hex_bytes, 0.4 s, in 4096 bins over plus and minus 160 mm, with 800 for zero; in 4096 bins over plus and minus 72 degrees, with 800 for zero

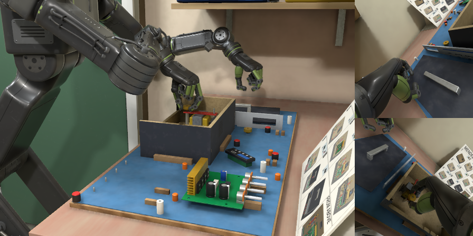R 24 300 1116, 1 100 1, 97 0 -25, 15, tips 14 33 124, 24 65 125, 6 62 124, -10 42 56, -22 41 51. L 245 304 1307, 11 98 -13, -67 17 72, 11, tips 18 -28 106, 18 -66 108, 6 -43 74, -10 -40 66, -22 -39 60. Base. Camera 390, 0 29 96, 100 1 0

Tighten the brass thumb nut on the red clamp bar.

8017FE805805803768FA67D074A83B80D8578167F78388188008008008008008008047FC7FF800800800E19800800800800800800800800800800800800800800800800800800
